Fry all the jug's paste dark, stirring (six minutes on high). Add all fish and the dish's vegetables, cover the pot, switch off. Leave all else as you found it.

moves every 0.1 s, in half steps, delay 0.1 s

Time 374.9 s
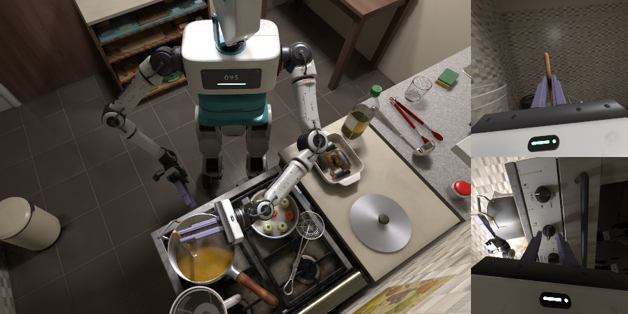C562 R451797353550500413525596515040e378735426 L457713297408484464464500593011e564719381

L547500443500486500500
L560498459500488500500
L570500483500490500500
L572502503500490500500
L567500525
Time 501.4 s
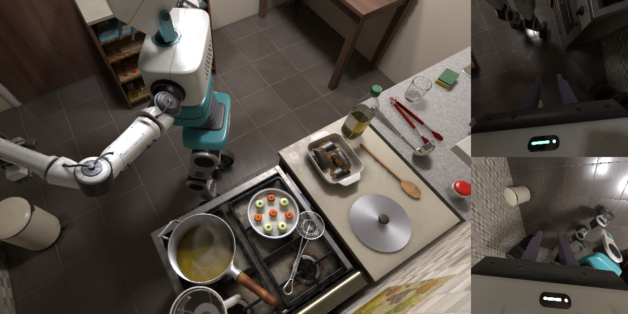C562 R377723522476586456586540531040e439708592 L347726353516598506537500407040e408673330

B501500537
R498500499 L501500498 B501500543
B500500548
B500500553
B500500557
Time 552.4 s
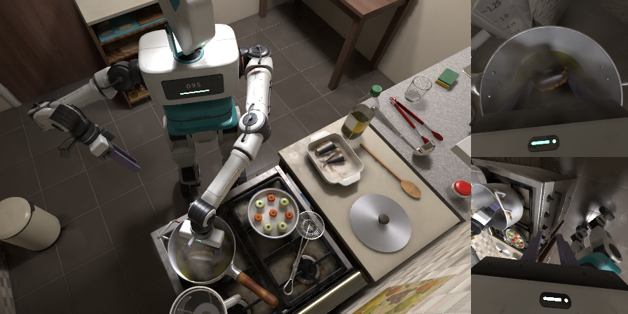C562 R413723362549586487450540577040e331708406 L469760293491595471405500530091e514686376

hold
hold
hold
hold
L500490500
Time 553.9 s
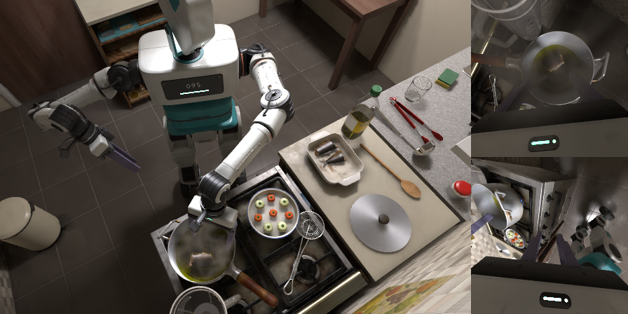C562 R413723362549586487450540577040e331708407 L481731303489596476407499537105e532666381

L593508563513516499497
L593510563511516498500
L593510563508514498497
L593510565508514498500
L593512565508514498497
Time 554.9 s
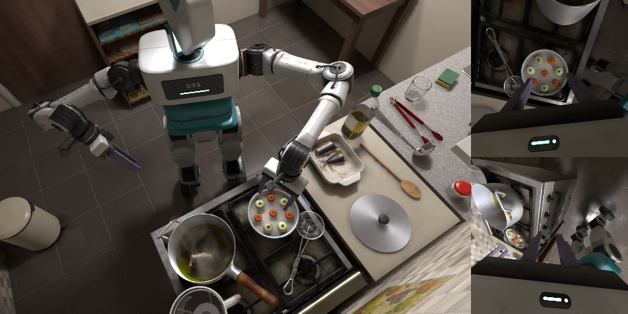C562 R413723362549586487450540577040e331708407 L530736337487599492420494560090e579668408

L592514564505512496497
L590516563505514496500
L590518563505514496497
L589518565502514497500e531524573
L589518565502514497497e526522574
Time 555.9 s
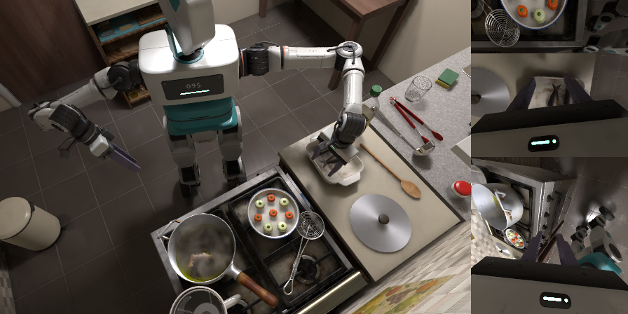C562 R413723362549586487450540577040e331708406 L579745372492600500439495579075e597684448

L577516555503518492497
L562512545502514494500
L543508533501510496497
L529506521502508497500
L513504509501504498497
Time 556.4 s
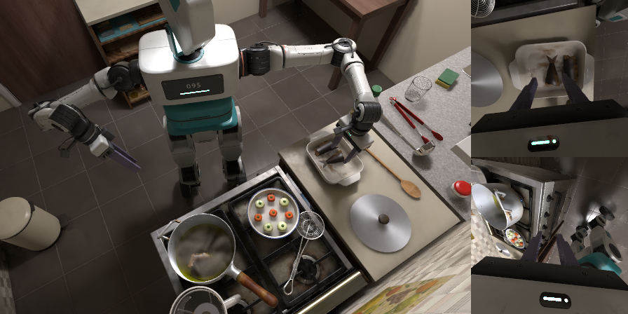C562 R413723363549586487450540577040e331708406 L600750388498600502453497588066e597691461

hold
L498498499500500500497
hold
L500500500500500500497
hold
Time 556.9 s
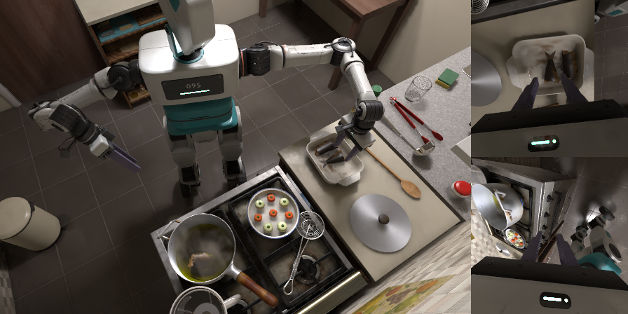C562 R413723362549586487450540577040e331708406 L602750389498600502455497589060e597691462

L500500500500500500497
hold
hold
hold
hold
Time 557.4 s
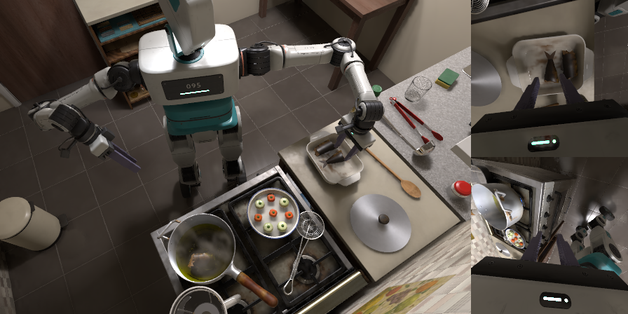C562 R413723362549586487450540577040e331708406 L602750389498600502455497589054e597691462

hold
L501514503
L499530504
L498546506
L499556504
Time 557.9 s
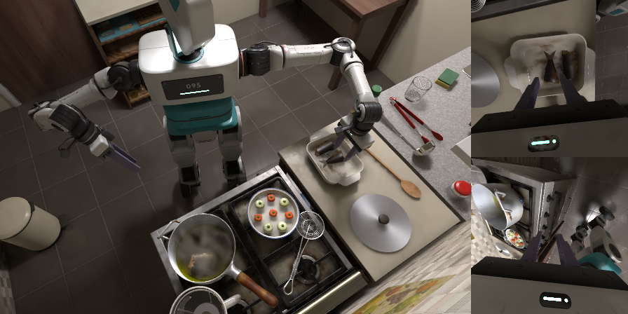C562 R413723362549586487450540577040e331708406 L602752390499600502455497589054e597692463

L499550502
L500538500
L500526500
L500518500
L499510502
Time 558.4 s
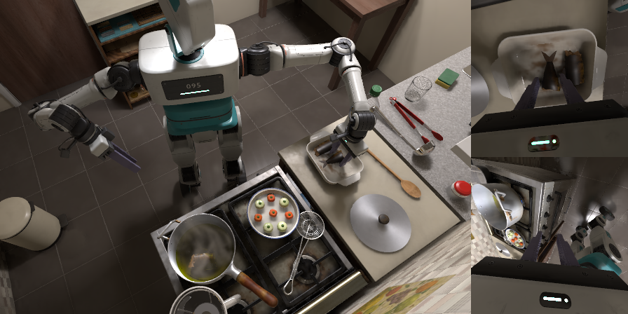C562 R413723362549586487450540577040e331708406 L602765390498600502455497589054e597692463

hold
hold
L500500500500500500497
hold
hold
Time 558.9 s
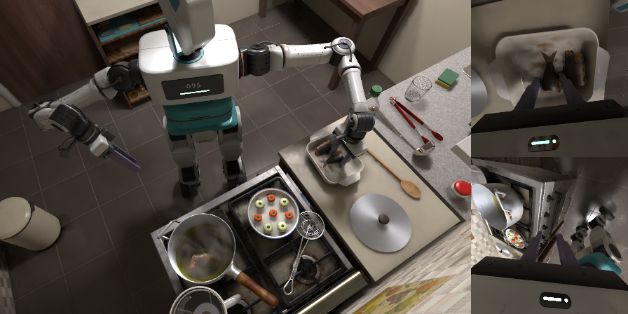C562 R413723362549586487450540577040e331708406 L602766391499600502455497589054e597693464

hold
L500500500500500500497
hold
L500500500500500500497
hold
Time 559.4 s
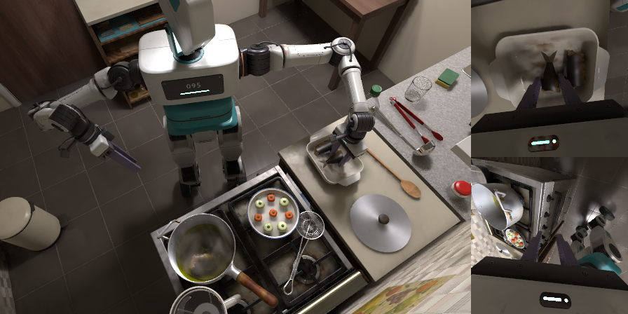C562 R413723362549586487450540577040e331708406 L602766391499600503455497589048e597693464

L500500500500500500497
hold
hold
hold
L500500500500500500497
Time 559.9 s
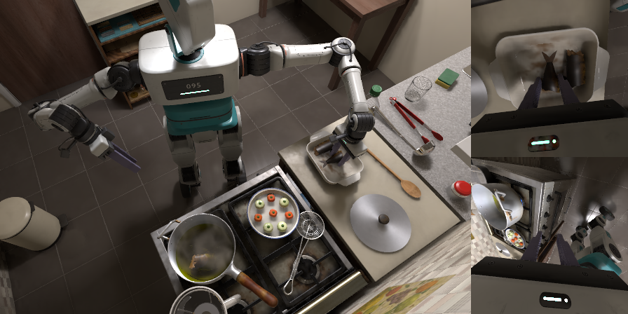C562 R413723362549586487450540577040e331708406 L602766391499600503455497589043e597693463

L500500500500500500496
L500500500500500500508
hold
L500500500500500500508
hold
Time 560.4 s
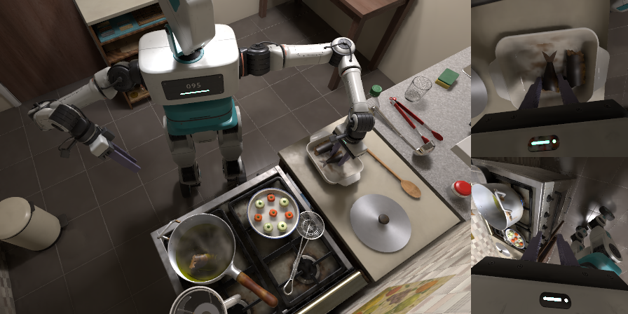C562 R413723362549586487450540577040e331708406 L602766391499600503455497589041e597693463

hold
hold
hold
hold
hold
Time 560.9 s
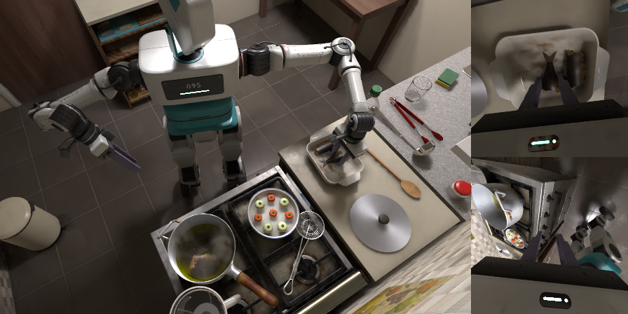C562 R413723362549586487450540577040e331708406 L602766391499600503455497589042e597693463

hold
hold
hold
hold
hold
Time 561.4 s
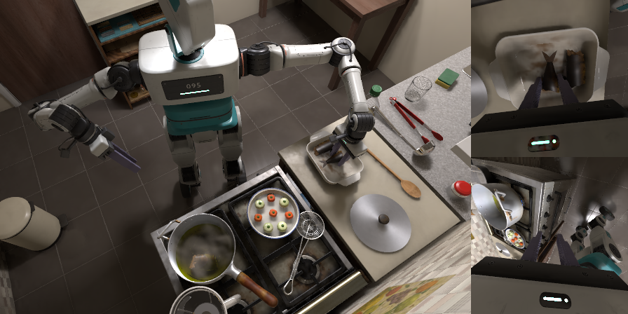C562 R413723362549586487450540577040e331708406 L602766391499600503455497589041e597693463

hold
hold
hold
hold
hold
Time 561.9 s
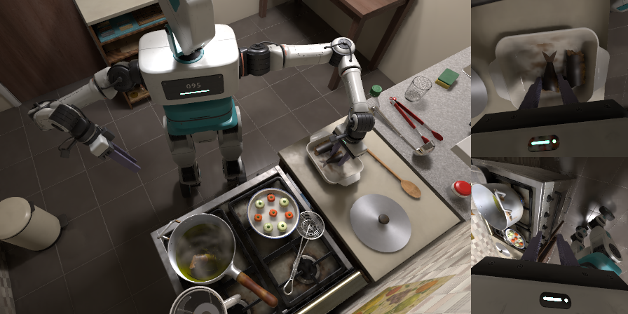C562 R413723362549586487450540577040e331708406 L602766391499600503455497589041e597693463

hold
hold
hold
hold
hold
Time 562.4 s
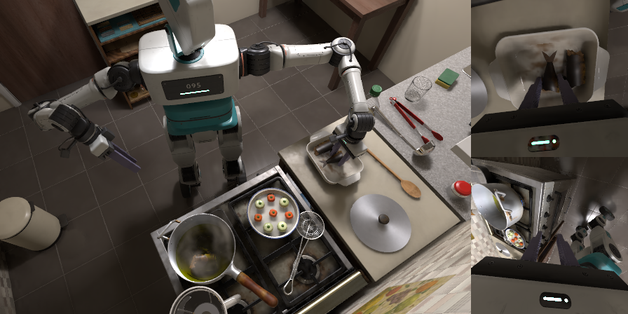C562 R413723362549586487450540577040e331708406 L602766391499600503455497589041e597693463

hold
hold
hold
hold
hold
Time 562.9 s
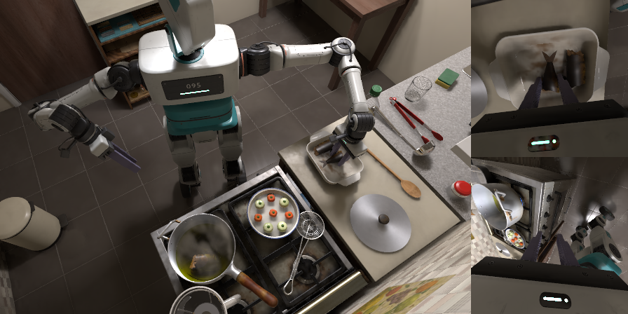C562 R413723362549586487450540577040e331708406 L602766391499600503455497589041e597693463

hold
hold
hold
hold
hold
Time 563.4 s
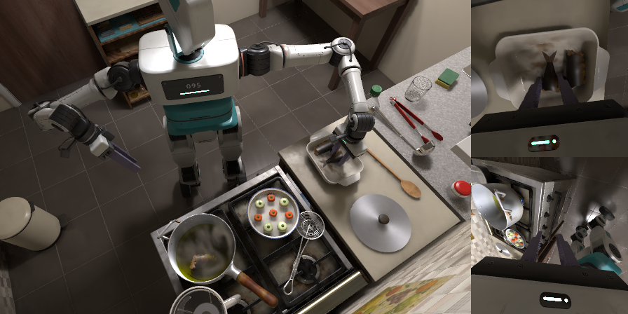C562 R413723362549586487450540577040e331708406 L602766391499600503455497589041e597693463

hold
hold
hold
hold
hold
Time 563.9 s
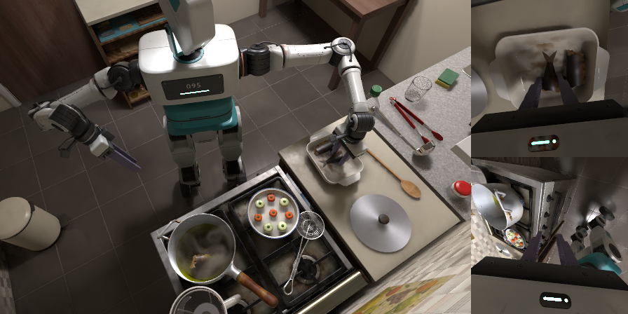C562 R413723362549586487450540577040e331708406 L602766391499600503455497589041e597693463

L500490500
L500476500
L500450500
L498430499
L486426489500496500500
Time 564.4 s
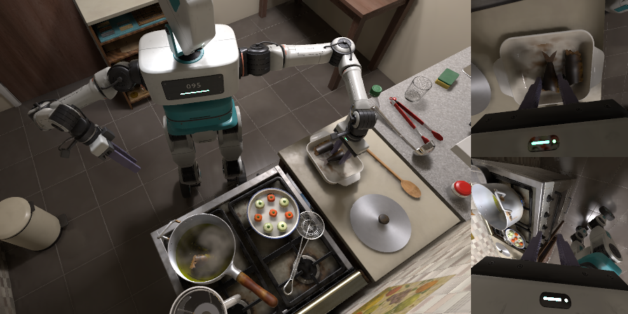C562 R413723362549586487450540577040e331708406 L602760391499600502455497589041e597692464

L469436478502492501500
L445456460503488502500
L423474443502482504500e500464438
L413482439502480504500e498458434
L412480438499482504500e494458436
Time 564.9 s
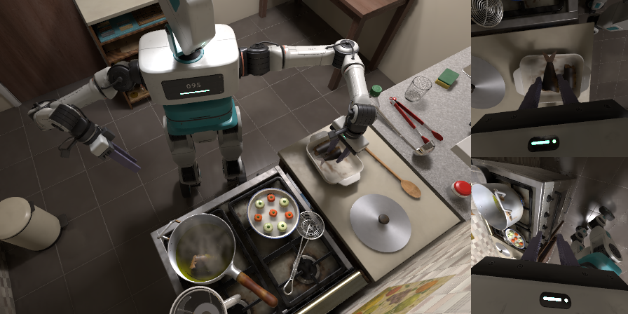C562 R413723362549586487450540577040e331708407 L590746382497600504446495584041e597687454

L412480441498484503500
L412480441498484503500
L409480441496486502500
L411478439496486502500
L411480442494488501500
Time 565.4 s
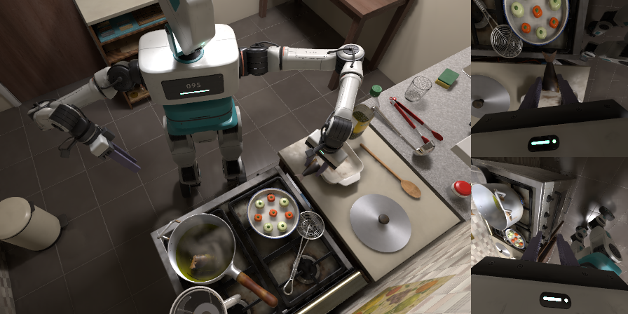C562 R413723362549586487450540577040e331708407 L569741367495600503435494576041e594676435

L411480442494488501500e465466432
L410482444496488499500e460464433
L410480444493488500500e455470433
L408482443493488500500e452474435
L410484444493488500500e446476436
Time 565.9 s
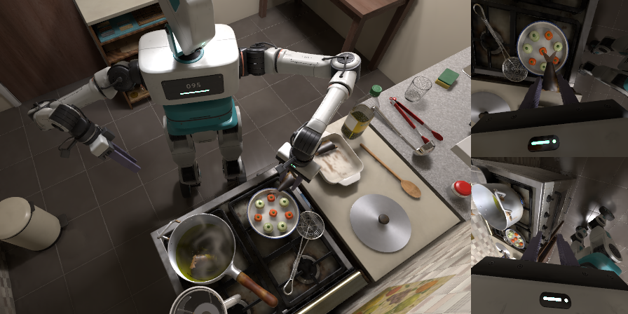C562 R413723362549586487450540577040e331708406 L541735349495600497426498567041e583668416

L408484443493488500500e440480437
L407486444493488500500e437482440
L407488444493488500500e432484444
L409490446492486502500e430486450
L407492444493486503500
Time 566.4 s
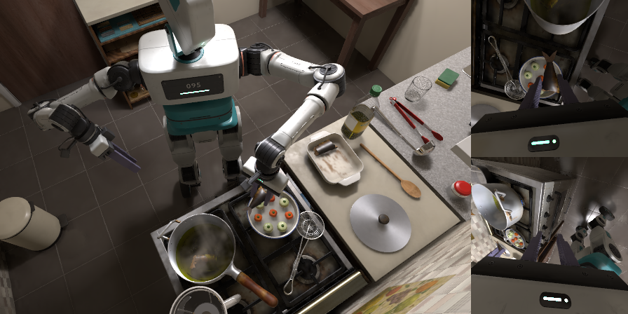C562 R413723362549586487450540577040e331708407 L516731334496600491418502557041e566662398

L407494444493484503500
L407498444493482503500
L408500443491482503500
L407504444491480506500
L411512447493478507500
